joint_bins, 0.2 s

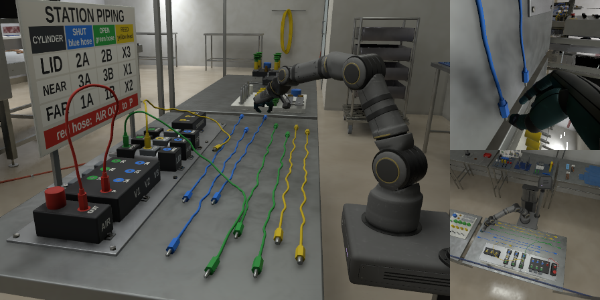R joints 43 25 -7 81 11 22 -70, 456 -456 32, -6 -69 -72, 100 -3 -5, 11, tips 13 23 104, 13 57 106, 5 36 62. Torso joints 350. Base. Camera 302 1010 357, 19 -93 -31, -98 -20 0

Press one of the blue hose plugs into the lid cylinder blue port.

131 133 130 129 129 122 125 36 128 128 128 128 128 128 128 128 128 128 128 128 128
